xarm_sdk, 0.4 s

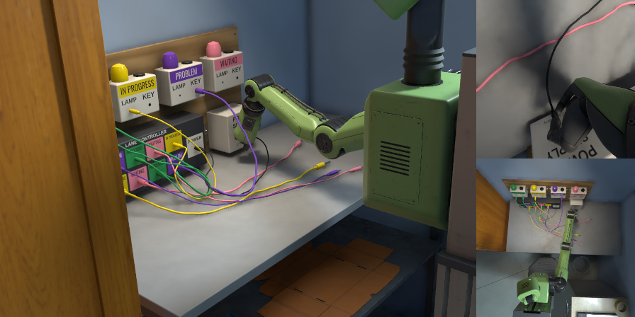R 757 -301 879, 66 -59 -47, -5 59 -81, 1, tips 18 34 107, 18 57 108, 7 44 64, -10 42 57. Base. Camera -409 918 1455, 66 -66 -36, -72 -69 -6
arm.set_servo_cartesian([756.8, -301.4, 878.9, -120.1, 21.1, -143.6])
arm.set_gripper_position(12)
arm.move_thumb(17.6, 34.3, 106.6)
arm.move_index(18.4, 57.0, 108.1)
arm.move_middle(6.8, 44.4, 64.4)
arm.move_ring(-10.1, 42.1, 57.4)
base.move(0.0, 0.0, 0.0)

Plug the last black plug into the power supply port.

arm.set_servo_cartesian([761.7, -300.7, 879.4, -120.1, 21.1, -143.4])
arm.set_gripper_position(0)
arm.move_thumb(17.9, 38.4, 104.6)
arm.move_index(18.6, 52.9, 106.1)
arm.move_middle(6.7, 44.4, 63.9)
arm.move_ring(-10.1, 42.7, 56.8)
